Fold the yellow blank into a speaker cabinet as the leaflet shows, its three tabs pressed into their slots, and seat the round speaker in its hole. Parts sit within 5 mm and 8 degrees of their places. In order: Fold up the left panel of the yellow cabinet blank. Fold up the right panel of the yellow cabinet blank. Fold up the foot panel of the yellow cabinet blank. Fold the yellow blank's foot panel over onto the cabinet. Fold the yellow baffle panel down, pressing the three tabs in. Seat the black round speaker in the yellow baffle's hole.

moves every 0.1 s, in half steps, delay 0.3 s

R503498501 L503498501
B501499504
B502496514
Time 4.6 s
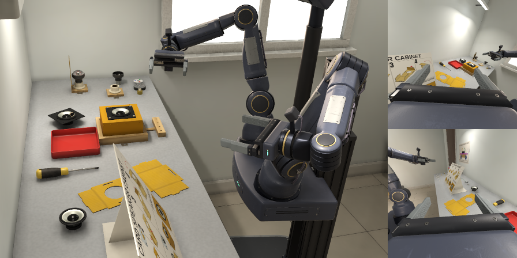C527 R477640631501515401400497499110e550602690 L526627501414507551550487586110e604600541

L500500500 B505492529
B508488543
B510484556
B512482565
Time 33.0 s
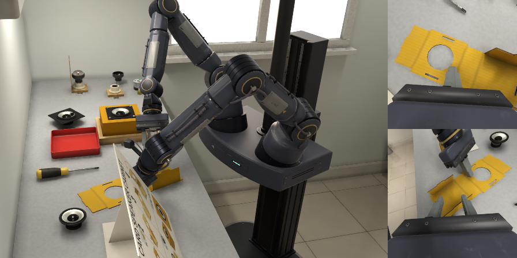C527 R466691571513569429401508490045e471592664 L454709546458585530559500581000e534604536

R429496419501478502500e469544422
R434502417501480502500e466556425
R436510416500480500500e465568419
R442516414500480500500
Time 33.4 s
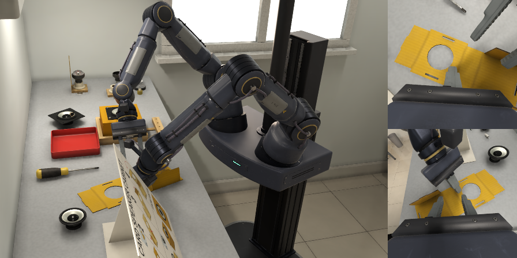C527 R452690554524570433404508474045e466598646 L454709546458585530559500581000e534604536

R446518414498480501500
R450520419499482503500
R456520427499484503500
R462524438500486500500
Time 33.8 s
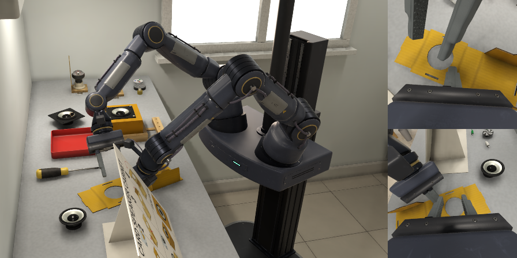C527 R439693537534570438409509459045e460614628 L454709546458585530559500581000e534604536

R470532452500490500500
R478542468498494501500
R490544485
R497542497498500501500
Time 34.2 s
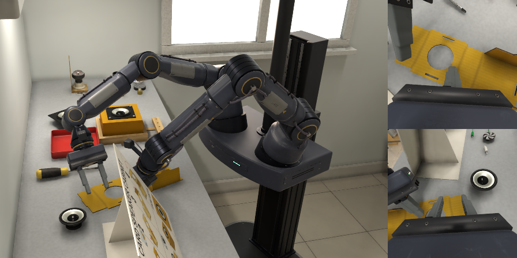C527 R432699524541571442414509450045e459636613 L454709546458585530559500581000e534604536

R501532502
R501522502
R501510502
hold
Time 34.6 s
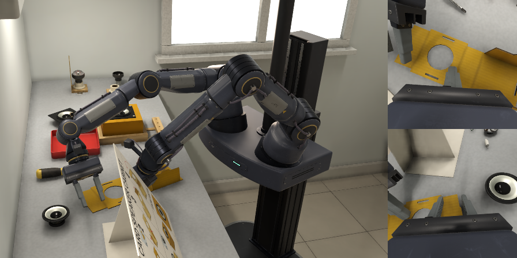C527 R430707522542570442415508449045e459645610 L454709546458585530559500581000e534604536

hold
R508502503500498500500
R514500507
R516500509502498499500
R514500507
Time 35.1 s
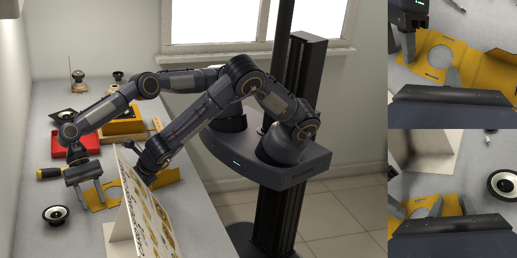C527 R430708522541570442415508449044e459645610 L454709546458585530559500581000e534604536

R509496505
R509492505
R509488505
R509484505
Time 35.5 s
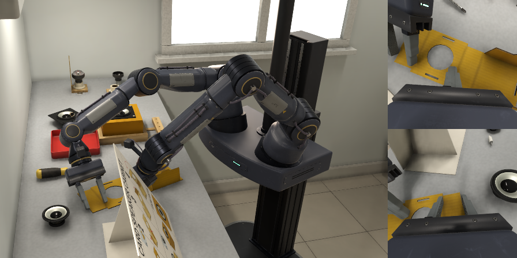C527 R432708523541570442415507448046e458642611 L454709546458585531559500581000e534604536

R509482507
R512478508
R514478509
R514480509
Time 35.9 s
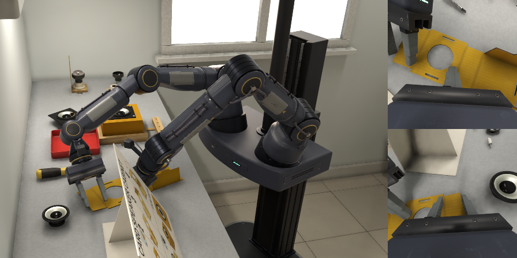C527 R432706523541570442415507448046e458639612 L454709546458585531559500581000e534604536

R505492502
R496506495
R491520493
R489526494
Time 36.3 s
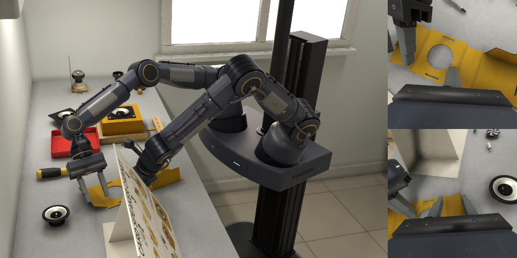C527 R433702524541570442415507448046e459636613 L454709546458585531559500581000e534604536

R495526498
R503518503
R509508505
R509500507
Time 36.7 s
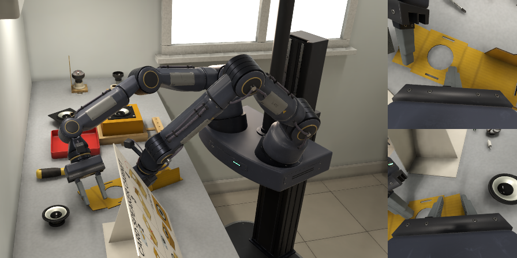C527 R432706523542571443415508448045e459643610 L454709546458585530559500581000e534604536

R509492507
R509484507500498500500
R512478508
R515476511
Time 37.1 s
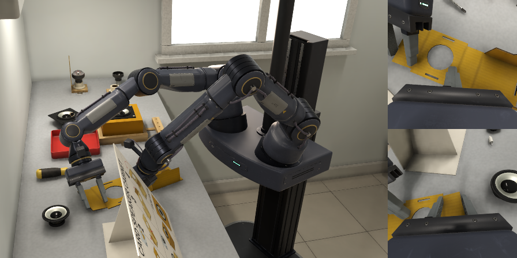C527 R432708523542570442415508448046e458641612 L454709546458585531559500581000e534604536

R519474514
R522474517
R527478519
R528482521502500499483
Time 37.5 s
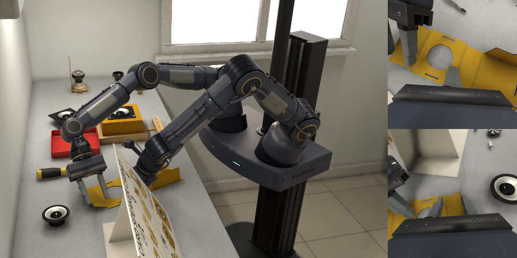C527 R434703524541570442415507448046e458635614 L454709546458585531559500581000e534604536

R525488520
R520494518
R523500521
R529506523
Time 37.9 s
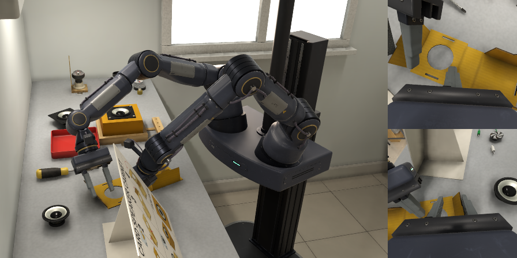C527 R438699527541570442415507448045e459626618 L454709546458585531559500581000e534604536

R531512524
R529520523
R525526518
R519530514
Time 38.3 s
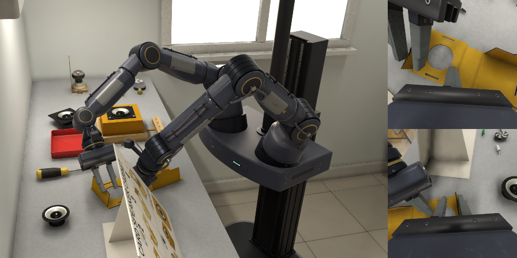C527 R443699531541570442415507448029e459621622 L454709546458585530559500581000e534604536

R513528510
R509522507
R506514504
R501510502
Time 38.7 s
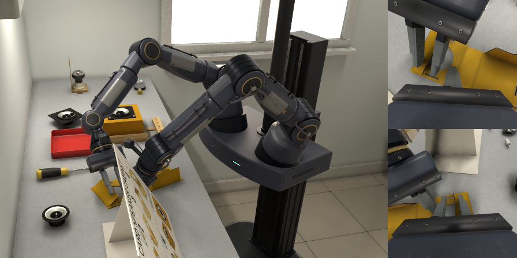C527 R447704534541570442415507448028e458621624 L454709546458585530559500581000e534604536

R500506500
hold
hold
L515486500
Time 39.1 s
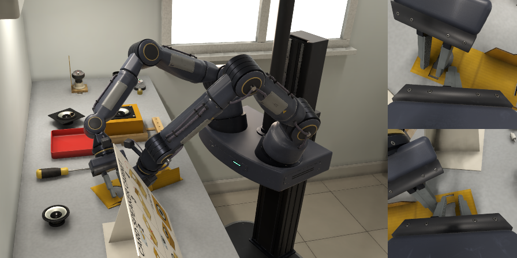C527 R448707535542570442415507448028e458622624 L454709546458585530559500581000e534604536

L526454500499498498538
L540422508499494503500
L551418518500486504500
L556438527500476506500
L557462535501470508500
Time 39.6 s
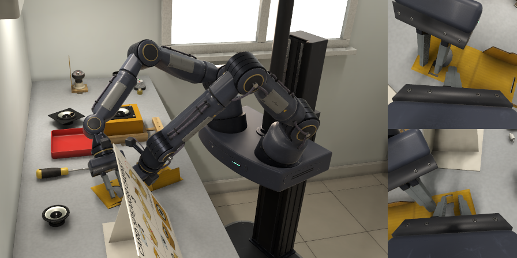C527 R447707534542570442415507448028e458622624 L457703545458586530558500582000e540597538

L559478541500466511500
L558486543500464511500
L558490543500464511500
L558492542500464511500
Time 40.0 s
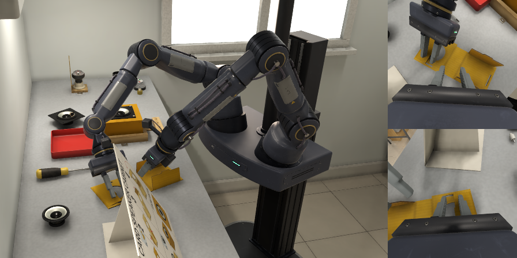C527 R448707534542570442415507448028e458622624 L468692551449583522543503590038e554585543

L557492544500462511500
L550494544500462511500
L541500548500464511500e490492528
L531504555500464511500
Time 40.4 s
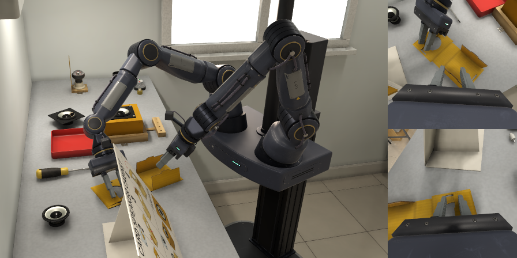C527 R448707534542570442415507448028e458622624 L480690560439579507517505598038e562580546

L518510560500464511500
L509516561498464512500
L500524560498462512500
L494528554500464511500
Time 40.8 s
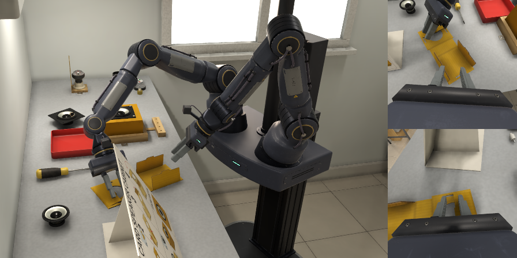C527 R448707534542570442415507448028e458622624 L487690570433574490491505599038e557579554

L487532544500466511500
L482536535500468511500
L481534523499474509500
L483528511500480506500
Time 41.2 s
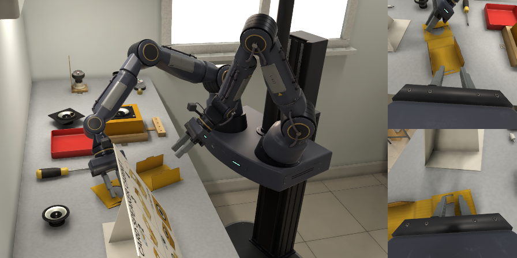C527 R447707535542570442415507448028e458622624 L487695582433568472465503594038e539586569

L474528504500482506500
L462534498500480506500
L459526489500486504500
L464514480
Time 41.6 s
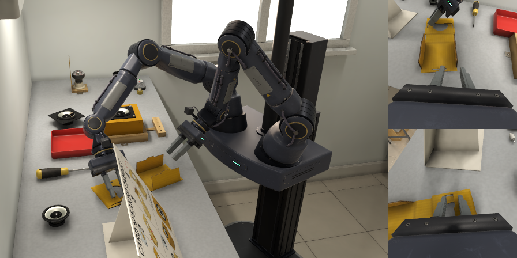C527 R447707535542570442415507448028e458622624 L483702586435565460448501586038e528594578

L481504484
L495500493500500500500
hold
L502498499500500500462
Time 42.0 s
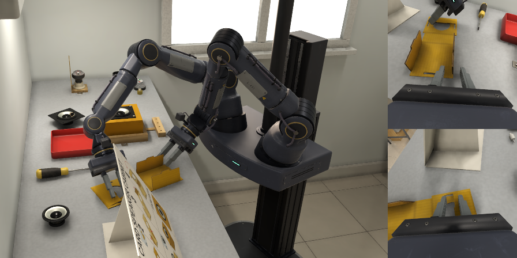C527 R447707535542570442415507448028e458622624 L475706583437563455442500581038e524599579

hold
L502500499
hold
hold
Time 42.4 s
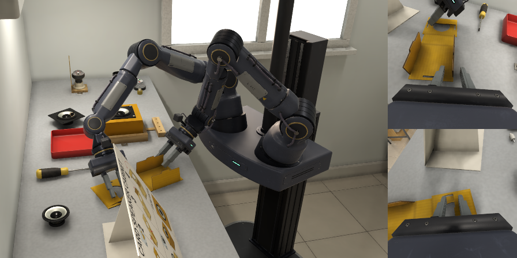C527 R447707535542570442415507448028e458622624 L474706583437563455442500581038e524599578

hold
hold
hold
L502498499500500500534
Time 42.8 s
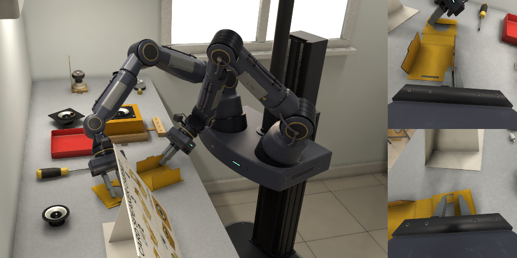C527 R447707535542570442415507448028e458622624 L474707583437563455442500581002e524599578

hold
hold
hold
hold
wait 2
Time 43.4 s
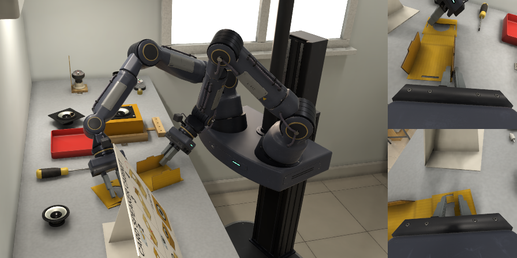C527 R447707535542570442415507448028e458622624 L474706583437563455442500581023e524599578

hold
L506500504
L526496517
L548494528
L554492515
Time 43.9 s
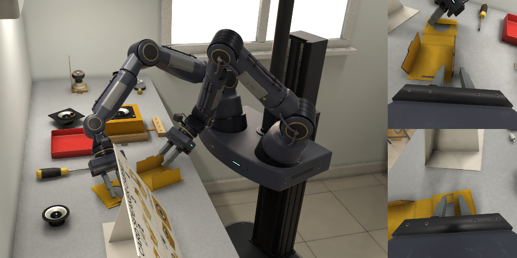C527 R447707535542570442415507448028e458622624 L475706583437563455442500581036e524599578

L549496489
L552498453
L559500427
L561500415
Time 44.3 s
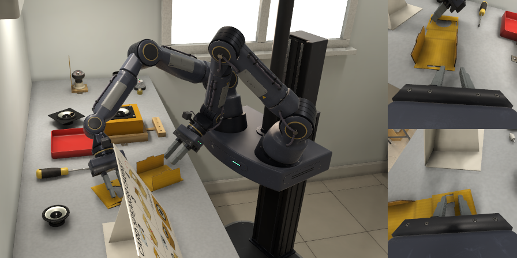C527 R447707535542570442415507448028e458622624 L484705586437563455442500581036e526597581

L551498423
L527500438
L498502451
L474504463e503502475
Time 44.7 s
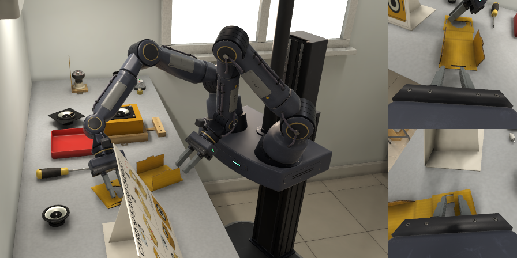C527 R447707534542570442415507448028e458622624 L495706570437563455442500581036e528595572

L466504468
L476502484
hold
L502498499
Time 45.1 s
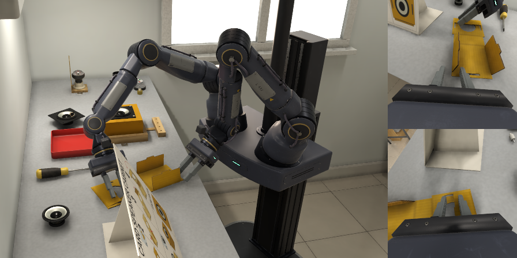C527 R447707534541570442415507448028e458622624 L492706562437563455442500581036e529595565

L503498501500500500464
hold
hold
hold
hold
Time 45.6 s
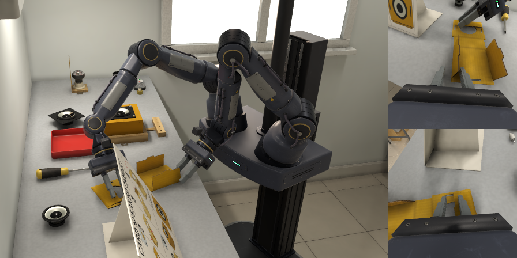C527 R447707534541570442415507448028e458622624 L490706561437563455442500581036e529595565

hold
L502500499
hold
R503502501
